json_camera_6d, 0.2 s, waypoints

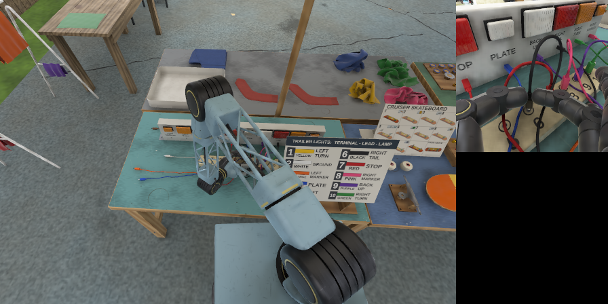R 84 23 1170, 62 -43 65, 75 56 -34, 4, tips 0 -18 159, 30 95 177, 0 10 161, -30 95 176. Base. Head -2 57. Camera 1910, 0 -55 -83
{"arm": {"position": [0.084, 0.023, 1.170], "rotation": [0.217, -0.705, -0.675, 0.754, 0.561, -0.343], "gripper": 0.004, "thumb": [0.000, -0.018, 0.159], "index": [0.030, 0.095, 0.177], "middle": [0.000, 0.010, 0.161], "ring": [-0.030, 0.095, 0.176]}, "base": [0.000, 0.000, 0.000], "head": [-0.027, 0.988]}

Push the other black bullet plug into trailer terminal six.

{"arm": {"position": [0.084, 0.026, 1.174], "rotation": [0.226, -0.709, -0.668, 0.754, 0.561, -0.341], "gripper": 0.000, "thumb": [0.000, -0.011, 0.155], "index": [0.030, 0.094, 0.177], "middle": [0.000, 0.001, 0.157], "ring": [-0.030, 0.094, 0.177]}, "base": [0.000, 0.000, 0.000], "head": [-0.029, 0.987]}
